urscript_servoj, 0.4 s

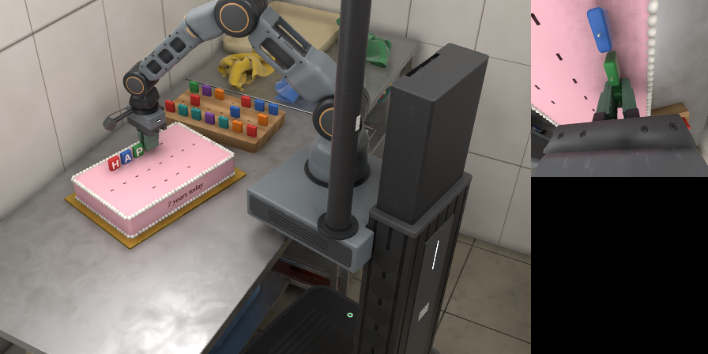R joints -22 41 93 0 44 115, 521 192 94, 1 1 -100, 100 -5 1, 11. Torso joints 540. Base. Camera -643 1088 1082, 52 -60 -61, -76 -65 0
servoj([-0.3922, 0.7241, 1.6313, 0.0061, 0.7762, 2.0104])
rq_move(225)
set_torso([0.540])
set_base([0.000, 0.000, 0.0000])

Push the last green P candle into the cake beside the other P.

servoj([-0.3925, 0.7304, 1.6324, 0.0061, 0.7684, 2.0107])
rq_move(179)
set_base([0.000, 0.000, 0.0003])
